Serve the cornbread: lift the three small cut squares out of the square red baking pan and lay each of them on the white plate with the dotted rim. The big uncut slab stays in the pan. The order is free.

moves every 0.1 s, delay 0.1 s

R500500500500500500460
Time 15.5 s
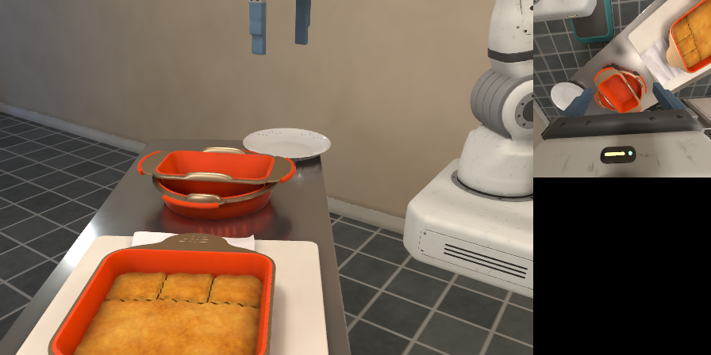C523 R505535460499600500443500418110e596462475

R497504495500503500460
R493512486500508500460
R488520477500513500460
R485526470500517500460
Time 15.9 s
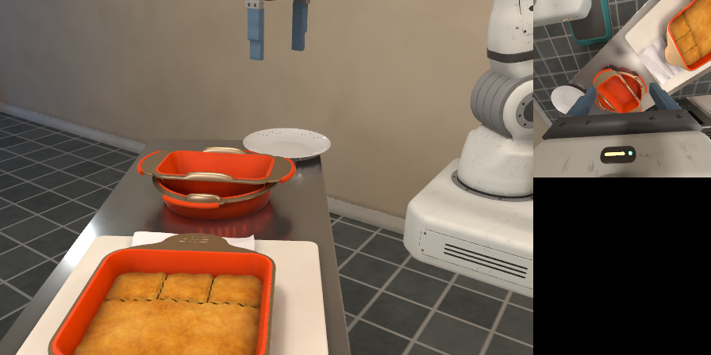C523 R503538456499600500437500422093e594462475

R483529467500520500461
R482531465500521500500
R482531465500521500500
R482531465500520500500
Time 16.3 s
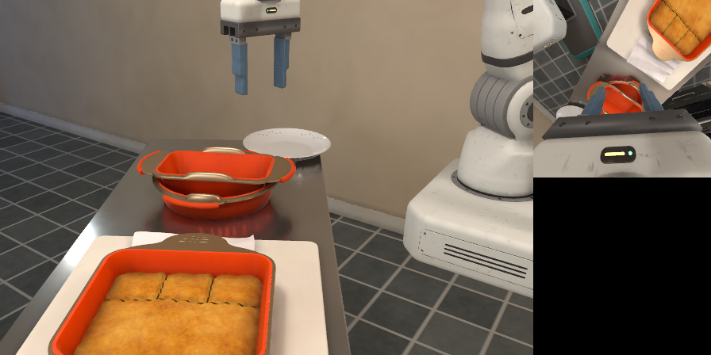C523 R496550443500600501418500442057e583465470

R482530465499520500500
R482530465499521500500
R482530465500521501500
R482530465500521500500
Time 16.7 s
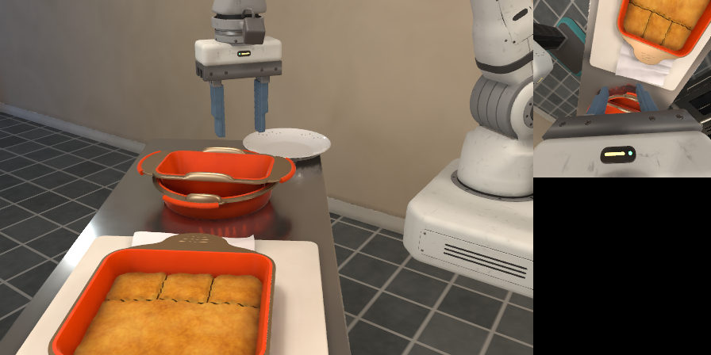C523 R489562429500600500405500468050e571470462

R484528468500520500500
R485525473499520500500
R486524474500518501500
R485525471500514501500
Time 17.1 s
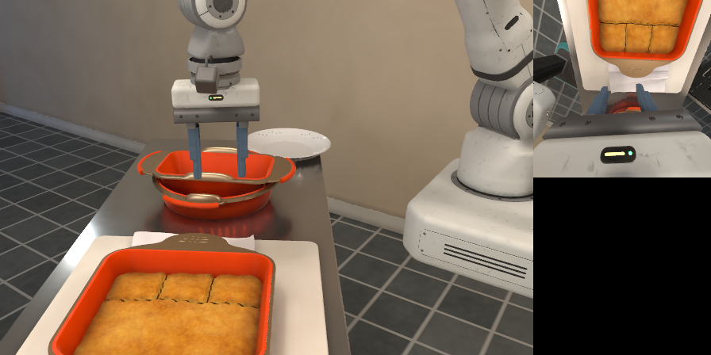C523 R483573417501600500400501496050e560477454

R484529468500508500500
R483531467
R485529471
R488523476
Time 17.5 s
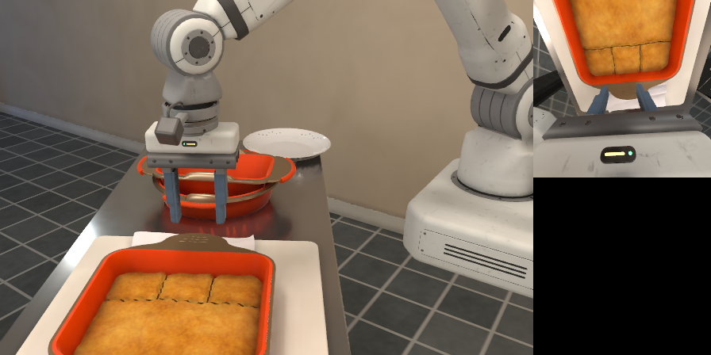C523 R476585404501600500400501506050e551487446

R493515485
hold
hold
hold
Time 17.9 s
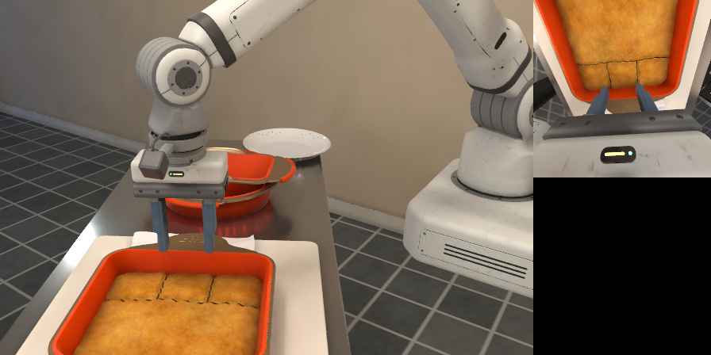C523 R473590399501600500400501506050e546493441

hold
R496508498500500505509
R493516496500500508500
R494522496500500508500
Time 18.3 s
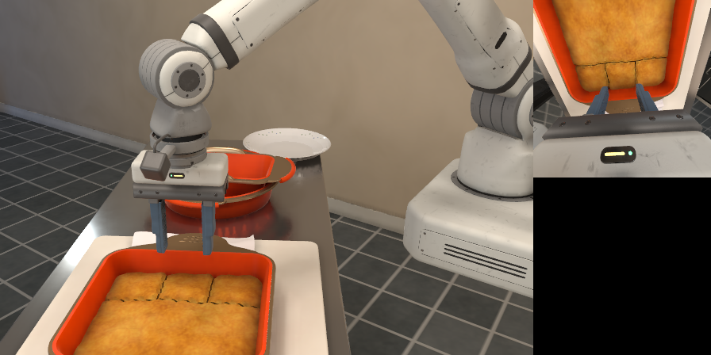C523 R473592398496600500400496506050e547493441

R495522497500500505500
R498520499501500503500
R499516499
R501514500
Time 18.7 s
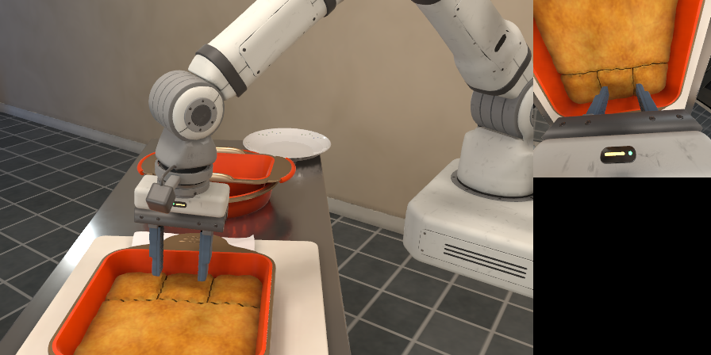C523 R471601397490599501401490505051e545495438

R501513500
R503509500
R506506500500500499500
R507506500500500497500
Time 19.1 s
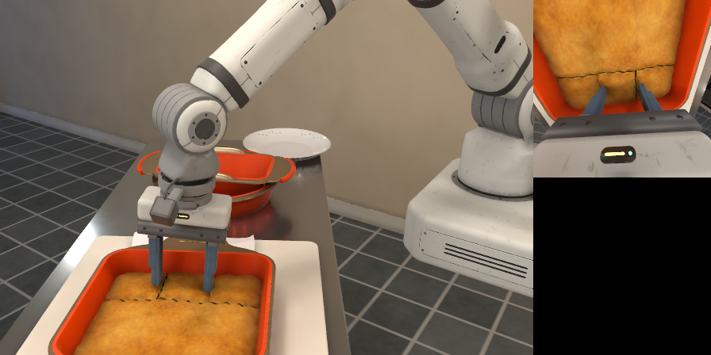C523 R472604397490599501401490506059e545497438

R508507500500500495500
R507507500500500495500
R506506500
R506506500
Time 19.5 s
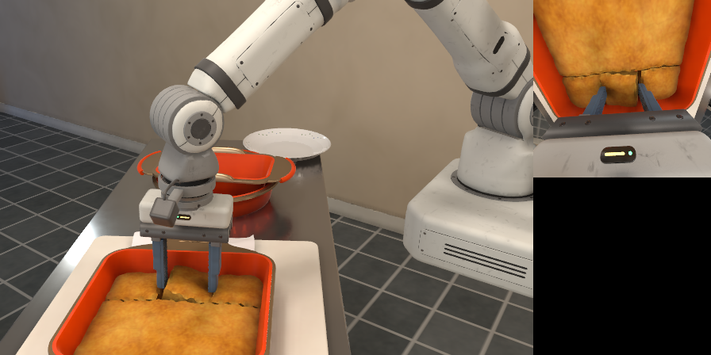C523 R473604397495600500400495506058e544497438

R506506500501500499497
hold
hold
R504505500500500499497
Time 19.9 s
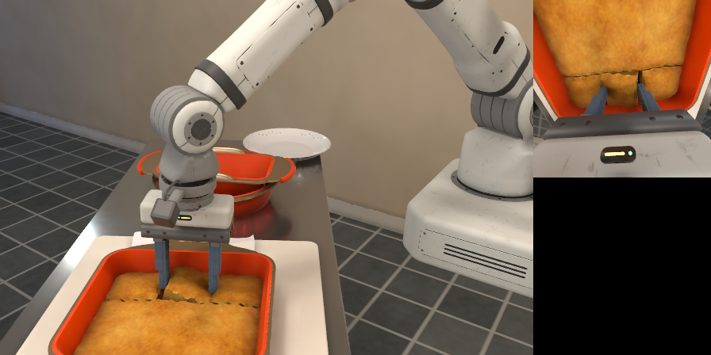C523 R474604397495600500400495506055e544497438

hold
R504505500500500499497
R504505500501500499500
R504505500501500499497
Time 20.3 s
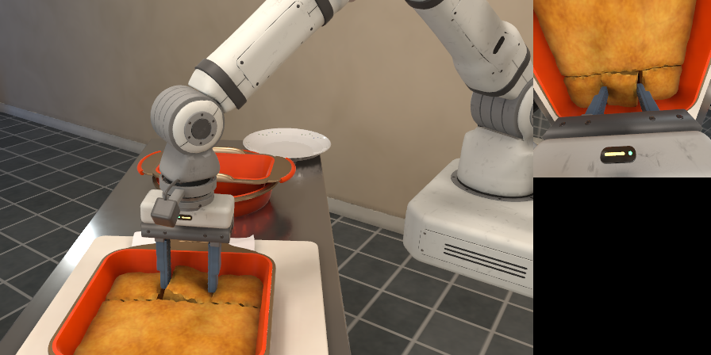C523 R474604397495600499400495506053e544497438

R504505500501500500500
R503503501501500506497
R502500501501500512500
R501499501502500516500
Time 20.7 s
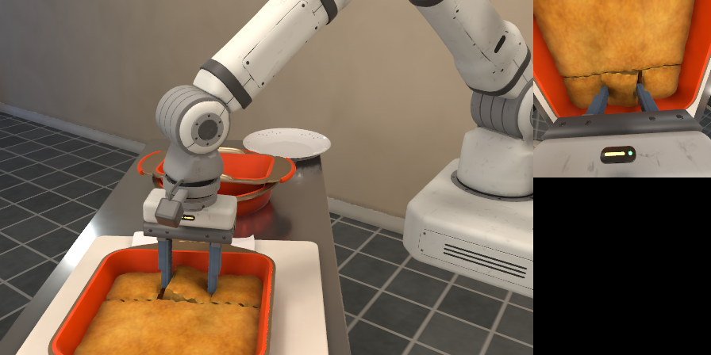C523 R474604397490599500401490506051e545496438

R499498501502500517497
R498498501502500518500
R497498501501500518497
R495499501501500515500
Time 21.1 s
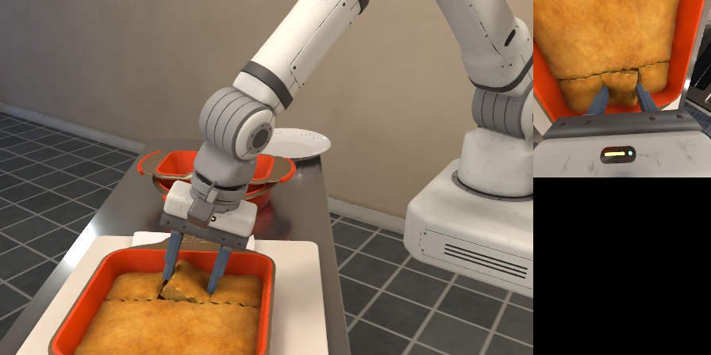C523 R474603397468595502406467506050e552490437

R492499501501500512497
R490500501501500508500
R489500501500500505497
R489500501500500502500
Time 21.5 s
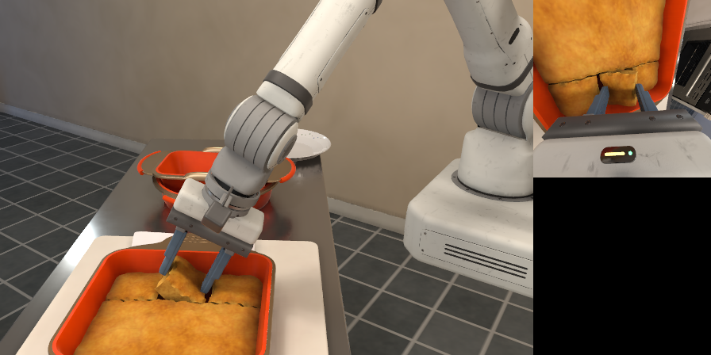C523 R472602397455589503411455505049e554488437

R489500501500500500500
R492500501
hold
hold
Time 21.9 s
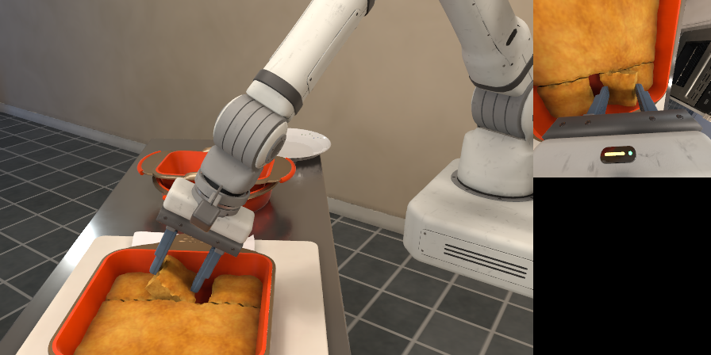C523 R469602397456590502411455505049e553489437

R499498500500500501526
R500496500
R504496500
R506497500
R504500500
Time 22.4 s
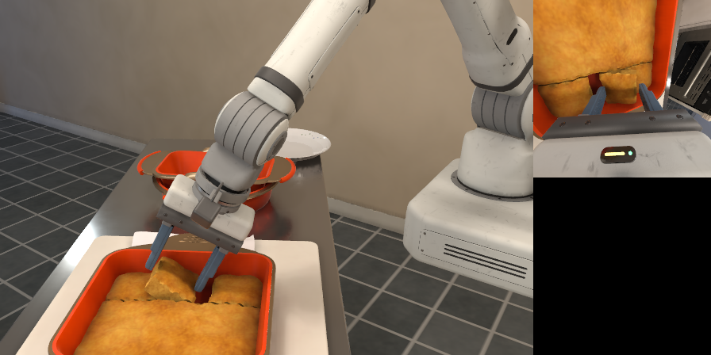C523 R469600397455589502411455505065e554489437

R499503500
R496509501
R494511501
R496509500
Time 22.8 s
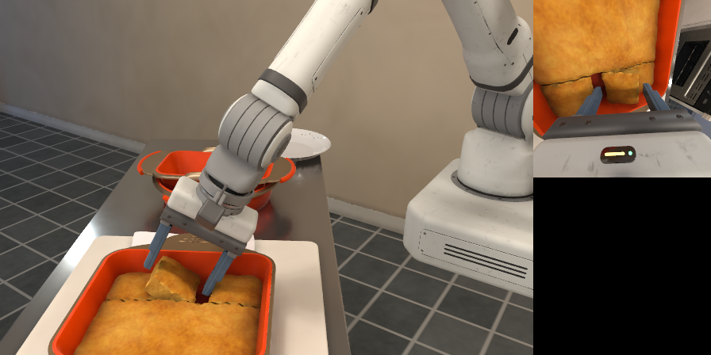C523 R470602397455589502411455505075e554489437

R498504500
hold
R500500500500500500497
hold
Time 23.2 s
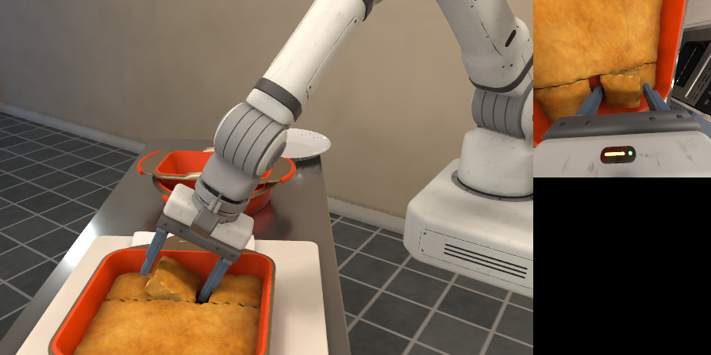C523 R469604397455589502411455505075e552490436

hold
hold
R500500500500500500497
hold
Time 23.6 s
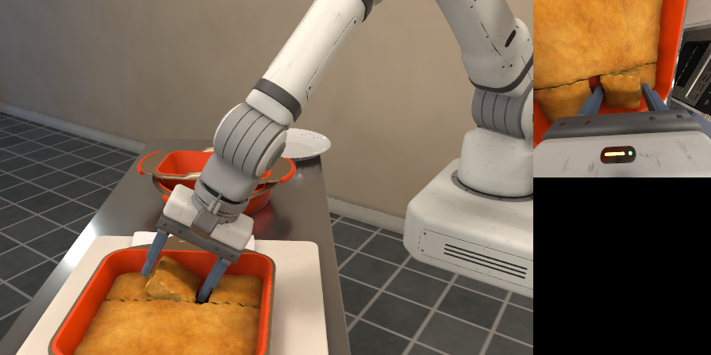C523 R468604397455589502411455505069e552491436

R500500500500500500497
hold
R500499500500500500497
hold
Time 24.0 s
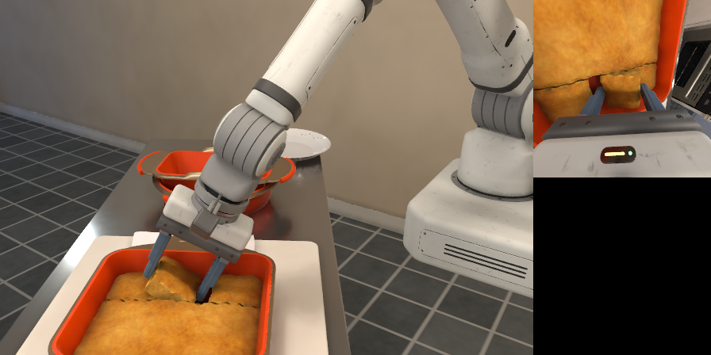C523 R468604397455589502411455505063e552491436

R500500500500500500497
hold
R500500500500500500497
hold
hold
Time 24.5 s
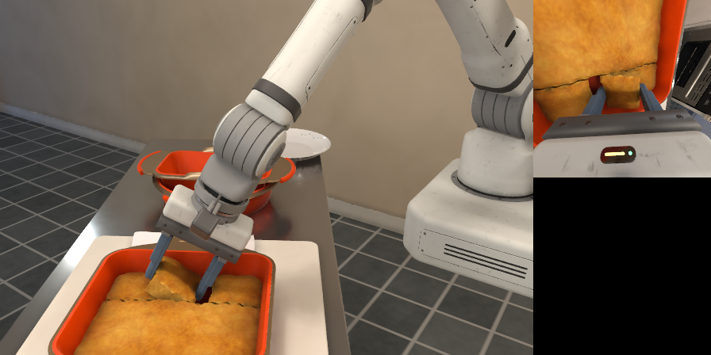C523 R468604397455589502411455505060e552491436

R500493500
R500486500
R500475500
R500467500
R501457502
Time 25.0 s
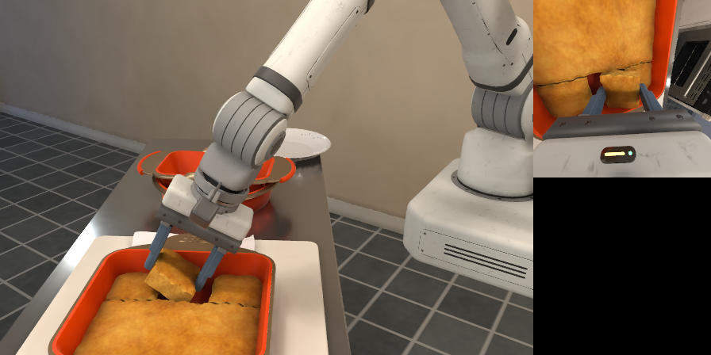C523 R468601397455589502411455505060e554488438

R502451506
R506457523501500499500
R511470541501501497500
R514485554502501496500
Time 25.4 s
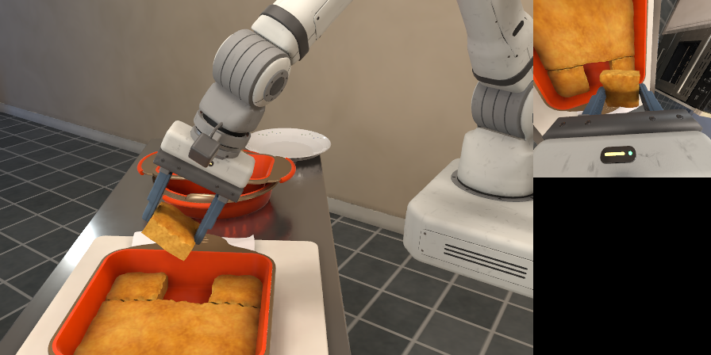C523 R469581401455589503411455505060e561480444

R515494558502501495500
R516499559502501494500
R516500559502501494500
R516500560502501495500
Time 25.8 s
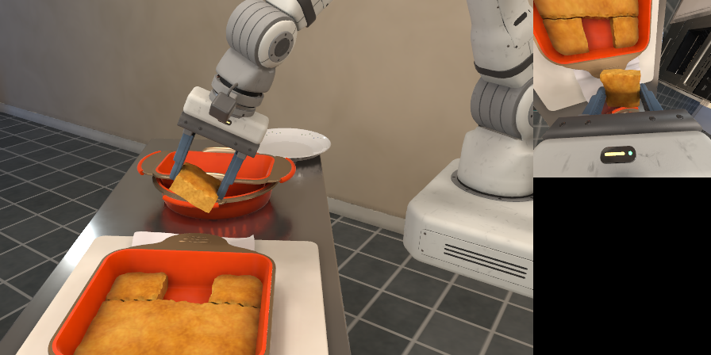C523 R475578423461592505408461505060e567473456

R516500559502501495500
R516500559502501495500
R516500559502501495500
R516500559502501495500
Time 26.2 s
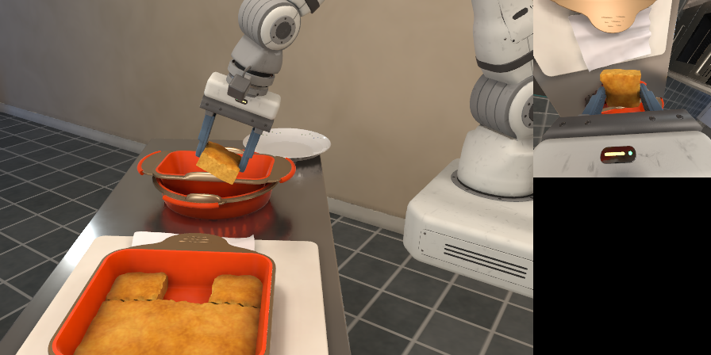C523 R482578447468594508406467505060e573469466

R516500560502501495500
R516500559502501495500
R516500559502501495500
R516500559502501495500
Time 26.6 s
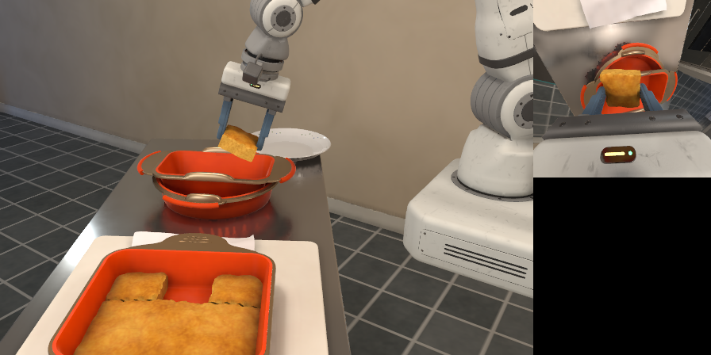C523 R488578471474596510404474506060e578466474

R516500559502501495500
R515499559502501495500
R516499559502501495500
R516500560502501495500
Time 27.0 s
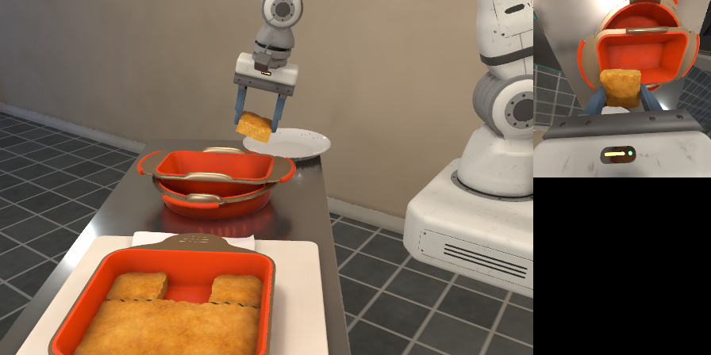C523 R495578495481597512402480506060e580465481

R516500560502501495500
R515500559502501495500
R515500559502501495500
R515500559502501495500
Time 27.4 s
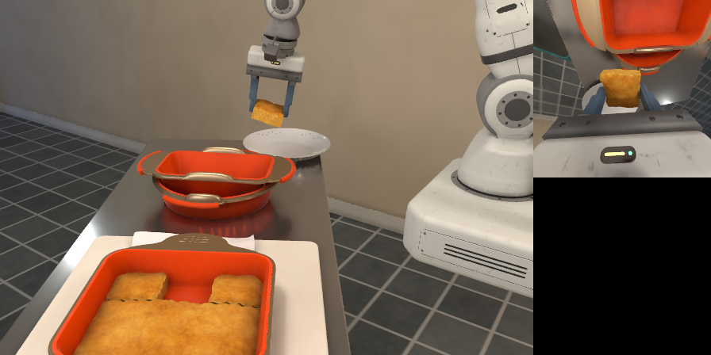C523 R501578519488598514401487507060e580466487

R515500560502501495500
R515500560503500495500
R515501559503500495500
R515508557503501494500
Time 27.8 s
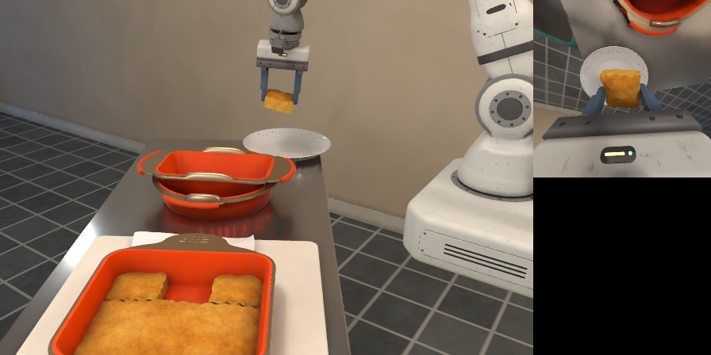C523 R508578543495599516401493508060e578468496

R514518553502501495500
R510531540501501496500
R506538525
R502537511501500500500
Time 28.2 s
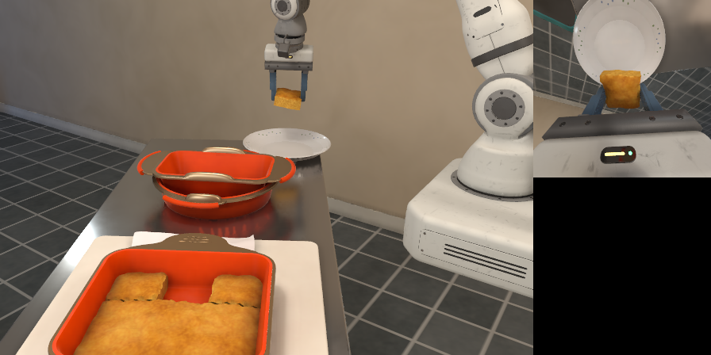C523 R514585563502598518400500509060e572473507

R501530503
R501517500
R500506499
hold
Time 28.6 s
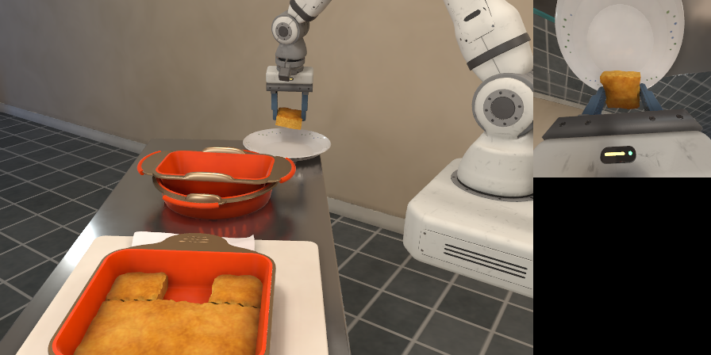C523 R514597566502598519400500509060e567477512

hold
hold
R499508501
R499517502
R499525502
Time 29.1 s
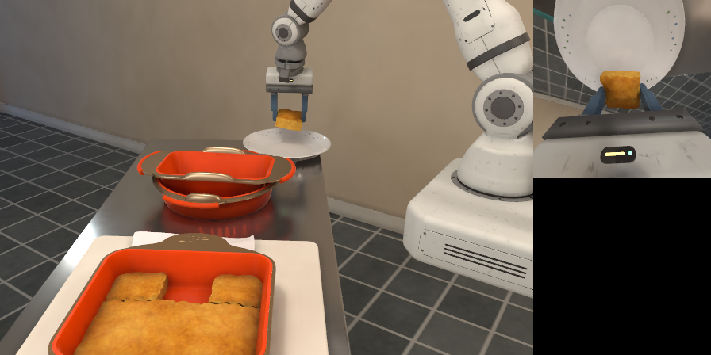C523 R514598566501598519400500509060e567478512

R499524502
R500519501
R500513500500500500513
hold
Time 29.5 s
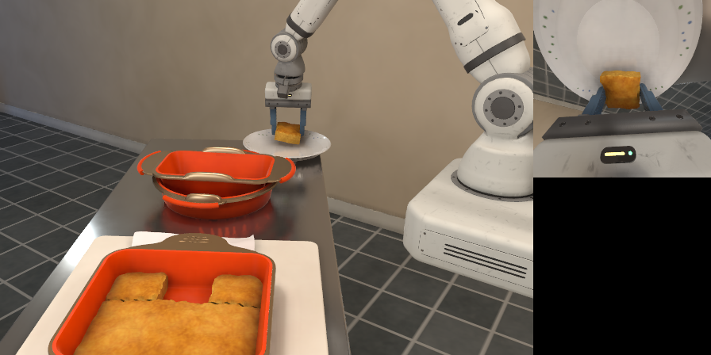C523 R514607567502598519400500509060e562482516

R500502500
R500501500
hold
hold
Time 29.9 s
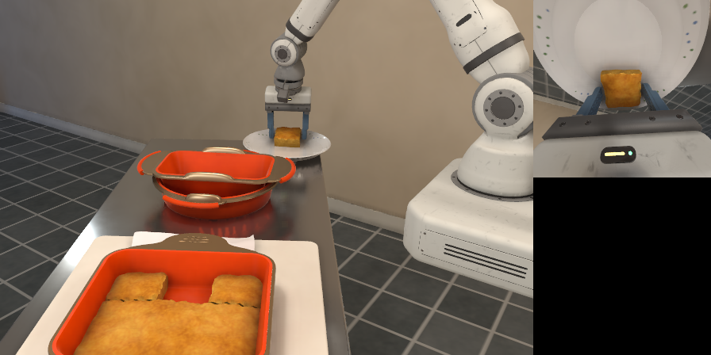C523 R514609567502598519400500509073e561483517

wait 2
R500488499
R500474499500500500505
R500459499
R500452497
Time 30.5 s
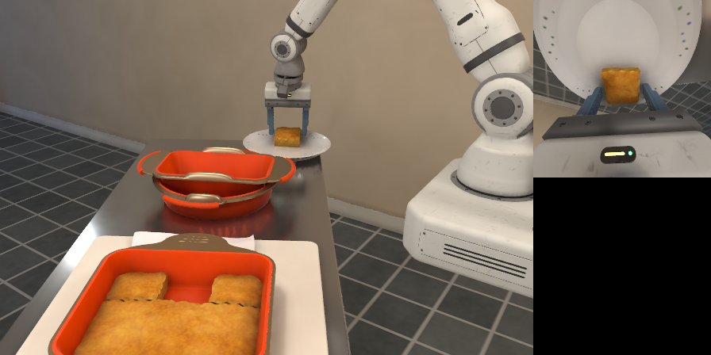C523 R513605567502598519400500509073e563481515

R498451487
R496455474
R493469458499500500500
R491484447498500500500
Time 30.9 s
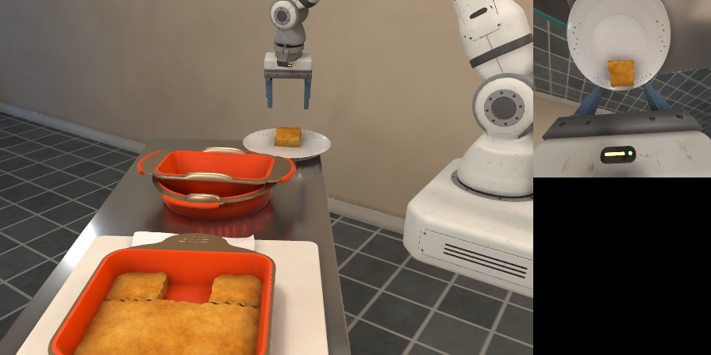C523 R513586562502598519400500509078e572473506

R490496441497500500500
R490499440
R491500440498499500500
R491500440498499500500
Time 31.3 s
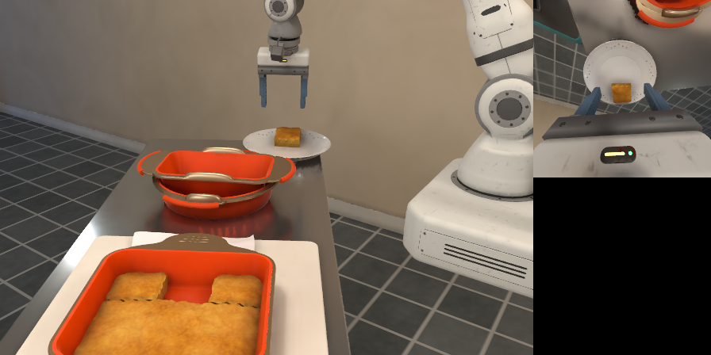C523 R509582539501599516400500509078e575469496

R490501440497500500500
R490501440497500500500
R490500440
R490500439497500500500
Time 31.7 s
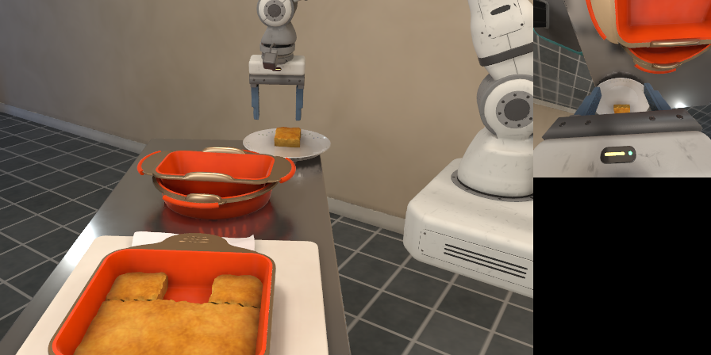C523 R505582515501599514400500508078e575468487

R490500439
R490501440497500500500
R490501440
R490500440497499501500
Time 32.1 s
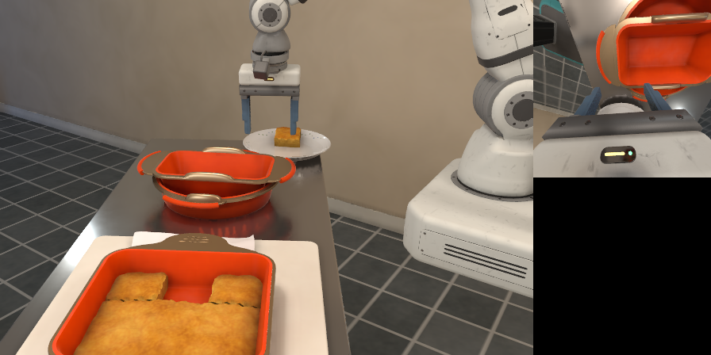C523 R501582491501599511400500508078e574468480

R489500440
R489500440497500500500
R490501439497500500500
R489500440
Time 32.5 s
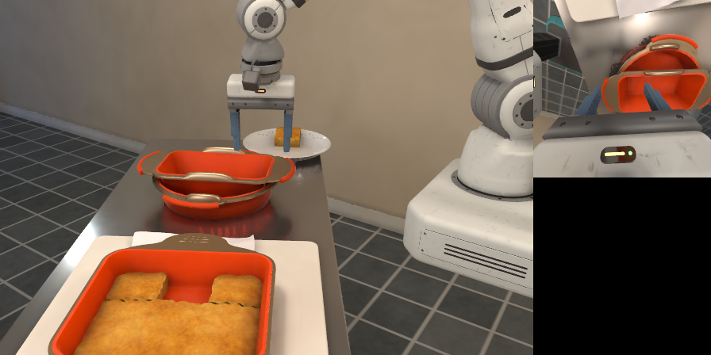C523 R497582470500600509400500507078e571469472

R490500440498499500500
R490500440497500500500
R490501440497500500500
R490500440497500501500
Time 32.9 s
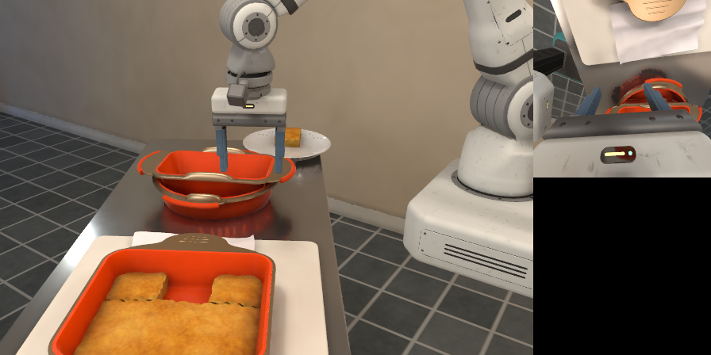C523 R493582446501600507400500506078e566472463

R490500440
R490500440498499500500
R490502440497499500500
R490505442496500500500
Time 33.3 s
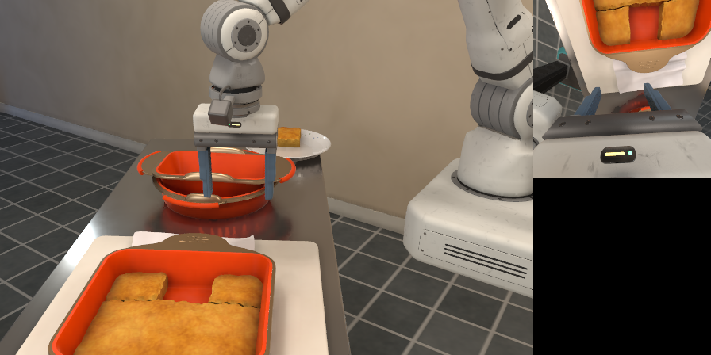C523 R489582418500600504400500506078e561477453

R491514450
R493522460
R496528477
R499526491
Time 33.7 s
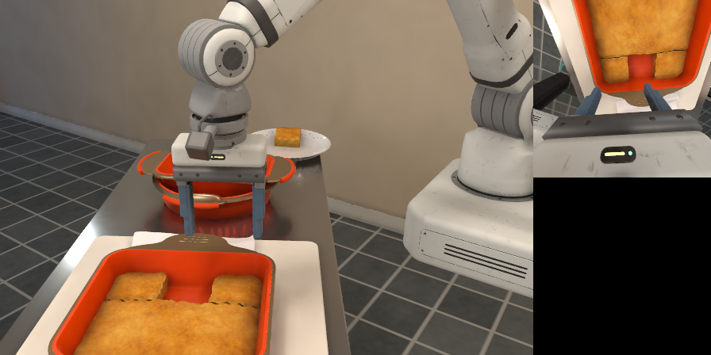C523 R485587398500600500400500506078e555486442

R500516499
hold
R500500500
hold
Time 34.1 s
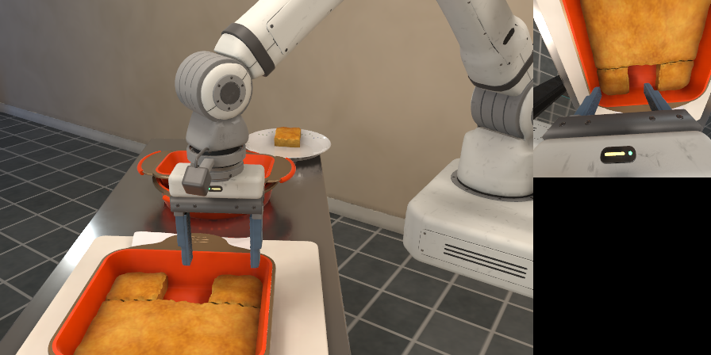C523 R485594395500600500400500506078e552489439

hold
R500509500
R501518500
R501522500
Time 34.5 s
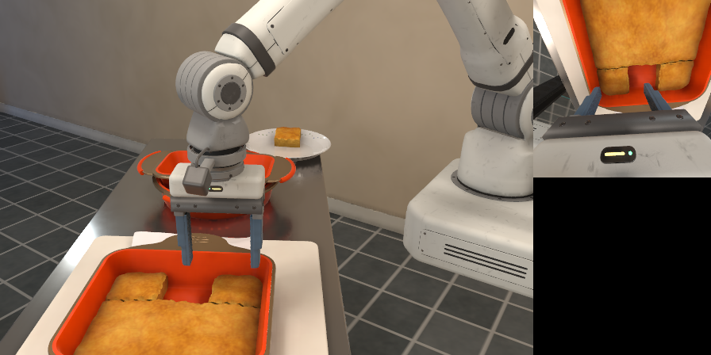C523 R485595395500600500400500506078e552489439

R501519499
R501516500
R500513500
R494508500
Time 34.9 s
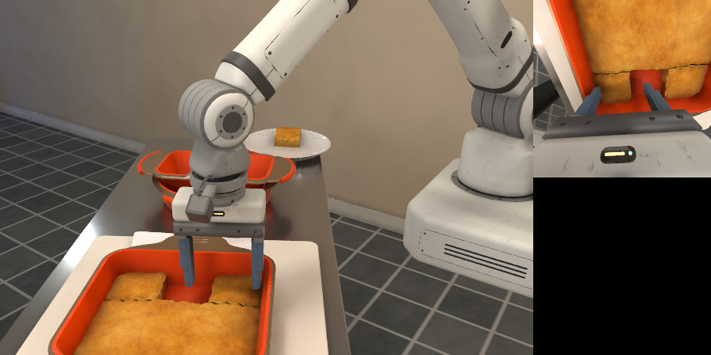C523 R485603395500600500400500506078e549492438

R489503501
R485502501
R483502501
R487501501
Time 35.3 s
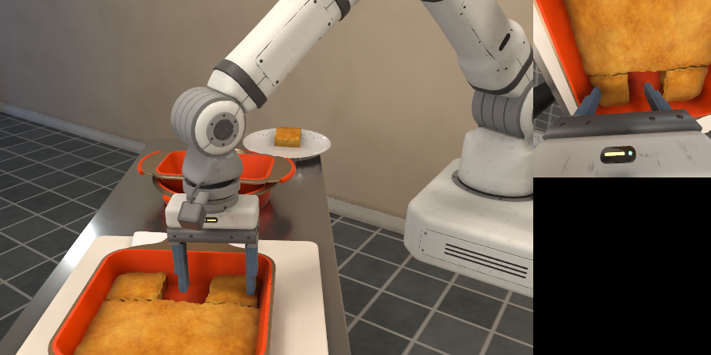C523 R483604395501600500400501506079e547495437

R492498502
R498493501
R503489500
R512492499
